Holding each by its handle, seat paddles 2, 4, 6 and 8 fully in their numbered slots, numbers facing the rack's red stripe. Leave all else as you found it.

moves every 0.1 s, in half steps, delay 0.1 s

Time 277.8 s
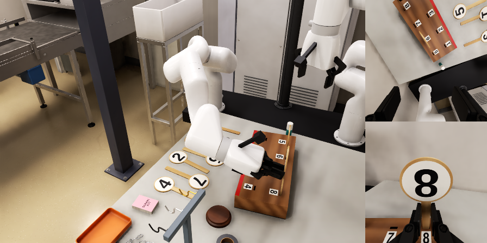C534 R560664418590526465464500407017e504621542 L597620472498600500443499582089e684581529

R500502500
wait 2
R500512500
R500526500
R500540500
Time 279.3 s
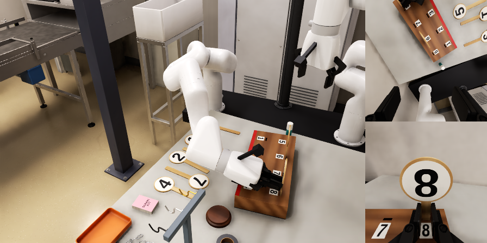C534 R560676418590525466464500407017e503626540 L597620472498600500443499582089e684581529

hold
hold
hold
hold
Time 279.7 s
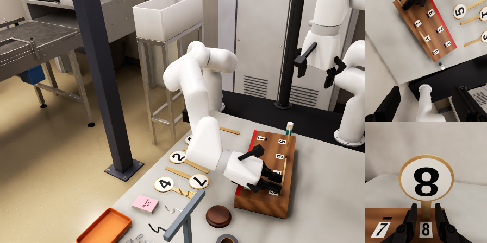C534 R560676418590526466464500407034e503626540 L597620472498600500443499582089e684581529

hold
hold
hold
hold
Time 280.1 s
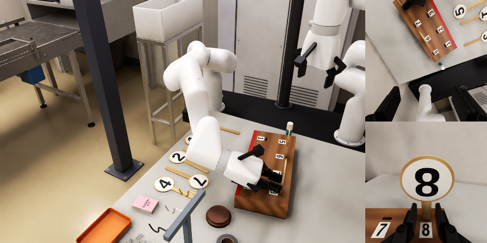C534 R560676418590526465464500407034e503626540 L597620472498600500443499582089e684581529

hold
R479496507503504496500
R459490514509508493500
R445488516518516491500
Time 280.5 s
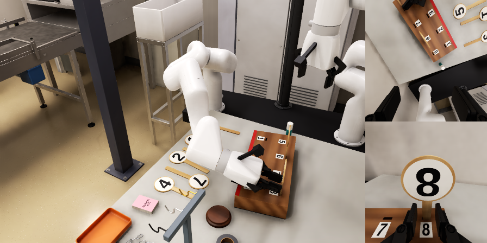C534 R560676419590526465464500407034e503625540 L597620472498600500443499582089e684581529

R453490515524520487500 L500500500
R461494514526524486500
R458494510526526486500
R460496510528524486500
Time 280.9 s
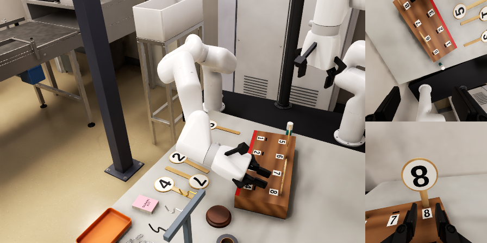C534 R550674422587524457452517414034e498619546 L597620472498600500443499582089e684581529

R464496511528524486500
R458496510528526486500
R458496510526526486500
R460498510526524486500
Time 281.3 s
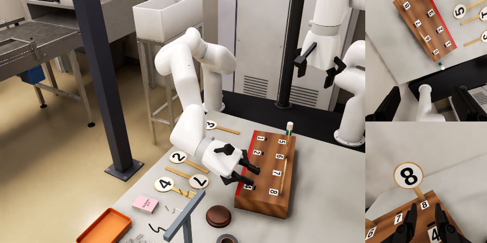C534 R541673424581525447441538429034e496613551 L597620472498600500443499582089e684581529

R460498512528524486500
R456498511528524486500
R456498511528524486500
R456502511528524486500
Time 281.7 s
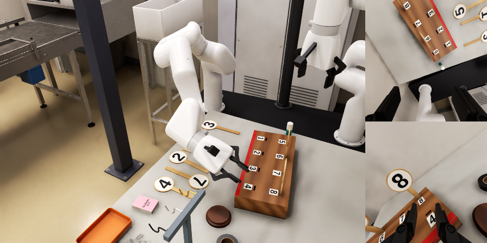C534 R533672426574528438435557449034e496607556 L597620472498600500443499582089e684581529

R456500511526526486500
R458500512526524486500
R458500510528524488500
R454502509528526488500
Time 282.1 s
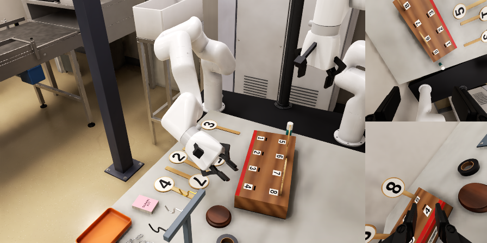C534 R525673429566534432435571473034e497603560 L597620472498600500443499582089e684581529

R458502512528524486500
R460502512528524486500
R454502511528526486500
R460502510526524486500
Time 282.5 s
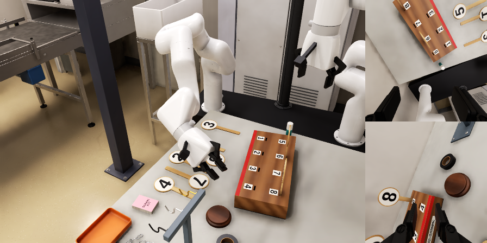C534 R515673431557542429440580499034e500599563 L597620472498600500443499582089e684581529

R460506510526524486500
R456504509526526488500
R460504512528526486500
R462504510528524486500
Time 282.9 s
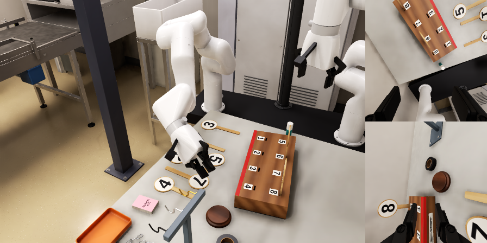C534 R507674433549550428450583524034e502597565 L597620472498600500443499582089e684581529

R458506510528524486500
R464508511528524486500
R466506509526526486500
R464506509526526486500
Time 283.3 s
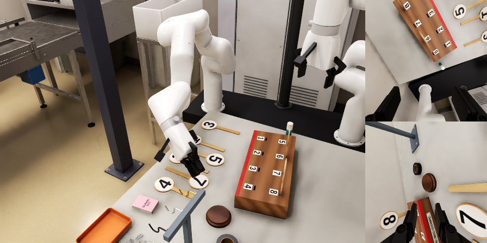C534 R499675436543559432465581548034e504596565 L597620472498600500443499582089e684581529

R464510509528526486500
R466508509528524486500
R472508508528524486500
R472512508528524486500
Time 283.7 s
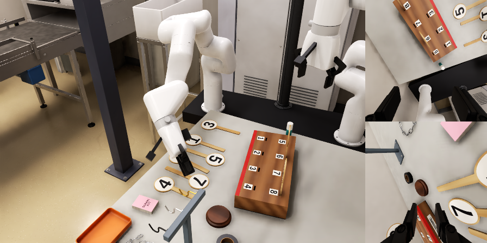C534 R492676437537568437483572567034e506596564 L597620472498600500443499582089e684581529

R471510508528524486500
R472510508528524486500
R477510507526526486500
R479512507526526486500
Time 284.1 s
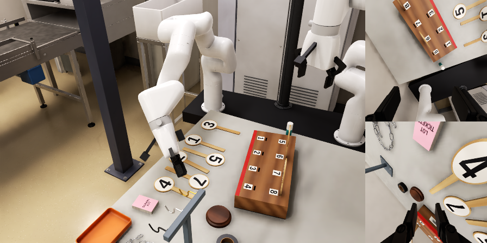C534 R486678439534576445503558581034e506597562 L597620472498600500443499582089e684581529

R481512505528524486500
R481512505528524486500
R485514504528524486500
R487516504528524486500
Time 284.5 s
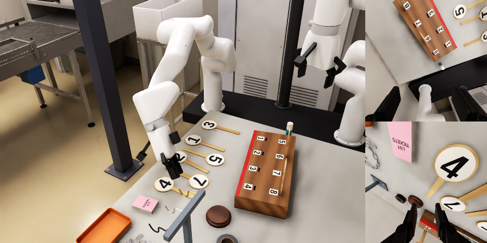C534 R482681440533582454523540589034e506599559 L597620472498600500443499582089e684581529

R490514502526524486500
R493514503526524486500
R496516501528524486500
R498514500524522487500
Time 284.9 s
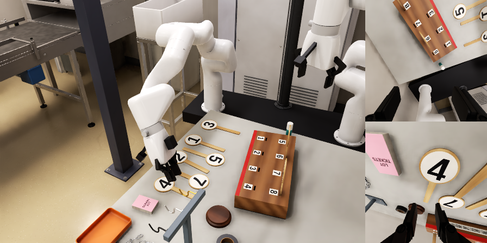C534 R480684441535587465542520589034e505604554 L597620472498600500443499582089e684581529

R498512502520518489500
R498508502515514492500
R500506500511510496500
hold
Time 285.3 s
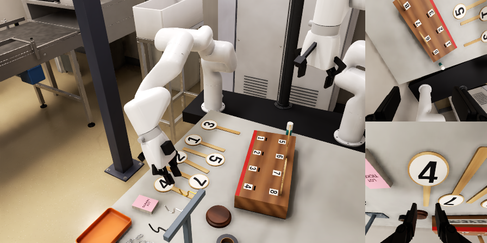C534 R480686441537589472553504585034e504609550 L597620472498600500443499582089e684581529

R500502498502502498500
hold
hold
hold
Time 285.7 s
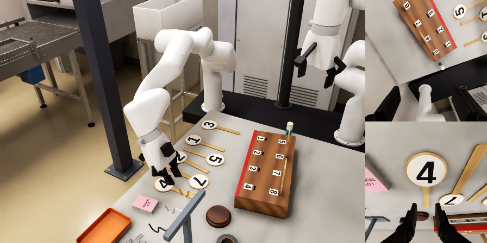C534 R480687441538589474556500583034e504610550 L597620472498600500443499582089e684581529

hold
hold
R502510500
R504522499
R507536497
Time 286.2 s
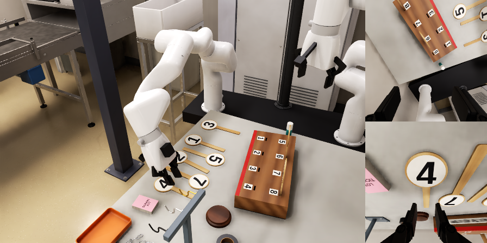C534 R480688441538589474556500583034e504610550 L597620472498600500443499582089e684581529

R509538495
R507532495
R505524497
R502516498
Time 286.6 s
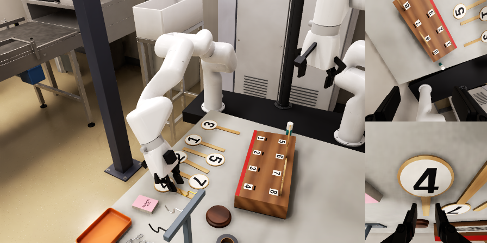C534 R481694440538589474556500583034e504612548 L597620472498600500443499582089e684581529

R500510498
hold
hold
hold
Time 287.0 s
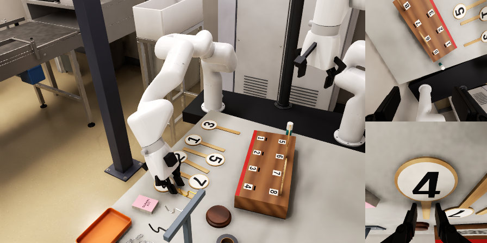C534 R482697440538589474556500583034e504613547 L597620472498600500443499582089e684581529

R500502500500500500466
hold
hold
hold
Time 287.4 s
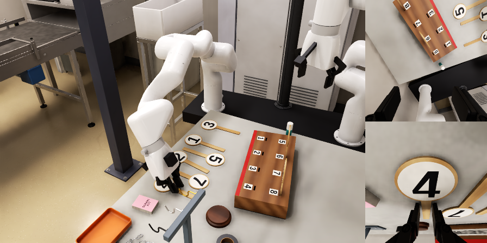C534 R482696440538589474556500583018e504613547 L597620472498600500443499582089e684581529

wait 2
R500498502
R500490502
R500476500
R498458498
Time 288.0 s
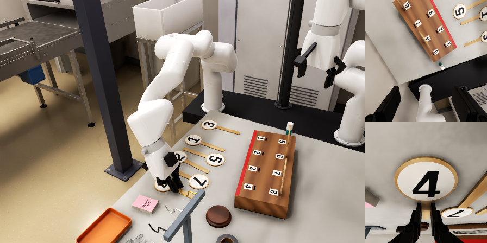C534 R482696440538589474556500583017e504612547 L597620472498600500443499582089e684581529

R500454498
R500460500
R502476500
hold
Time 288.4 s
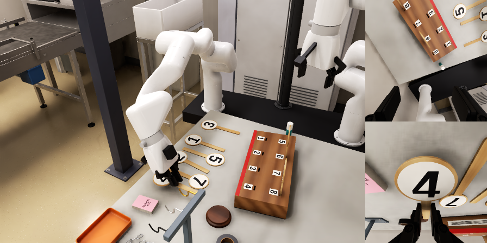C534 R481689440538589474556500583017e505610549 L597620472498600500443499582089e684581529

R500496500
hold
hold
R500496500493494503500
R500492498489486506500
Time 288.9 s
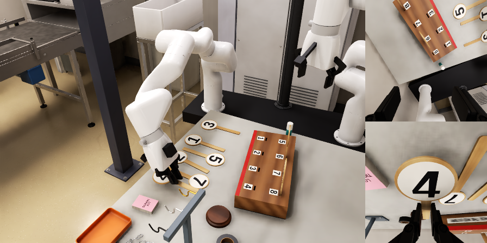C534 R482687440538589474556500583017e505610549 L597620472498600500443499582089e684581529

R502488498482480509500
R505486497478476513500
R506486499474472512500
R509482495474472514500
